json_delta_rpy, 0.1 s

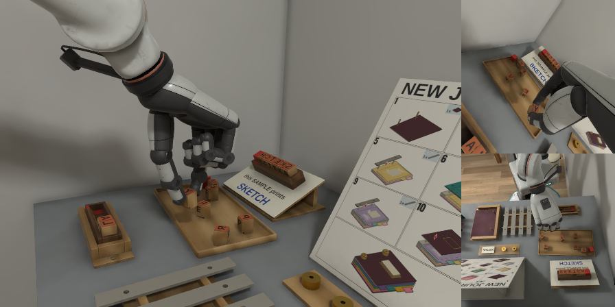R 583 -37 87, 4 0 -100, 100 4 4, 6, tips 21 44 176, 23 81 178, 9 61 95, -14 58 84, -30 58 76. Base. Camera 223 -442 295, 72 64 -27, 66 -75 2

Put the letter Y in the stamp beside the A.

{"arm": {"position": {"x": -10.7, "y": 10.1, "z": 0.0}, "rotation": {"roll": -0.1, "pitch": 0.0, "yaw": -2.5}, "grip": 0.00, "middle": {"middle_x": 0.1, "middle_y": 0.1, "middle_z": -1.8}, "ring": {"ring_x": -0.4, "ring_y": 0.4, "ring_z": -1.3}, "little": {"little_x": -0.3, "little_y": 0.5, "little_z": -1.5}}}
